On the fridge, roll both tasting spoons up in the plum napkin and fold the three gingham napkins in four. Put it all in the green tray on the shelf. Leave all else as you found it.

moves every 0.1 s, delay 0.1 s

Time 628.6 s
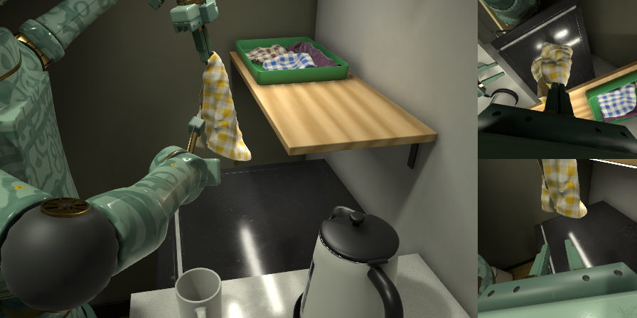C529 R475609432499547588600500501030e462562316 L481565479518598507552484584002e422525527

R496503512502497500500 L499500500503514502500
R497502508 L500499499503510502500
R498501506501499500500 L500499499502507501500
R498500503 L499500499501504500500
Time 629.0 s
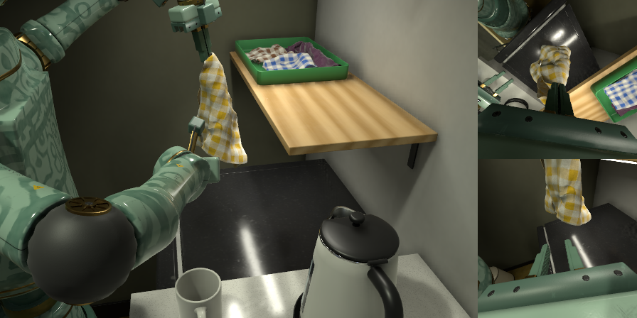C529 R474610436497545589600500504030e465564319 L481565479517598508565483574002e424526526

L499500500
hold
hold
hold
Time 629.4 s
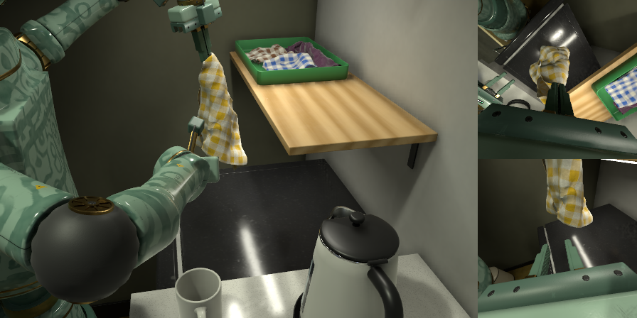C529 R473611437496545589600500504030e465564319 L481565479517598508566482573002e424526526

hold
hold
hold
hold
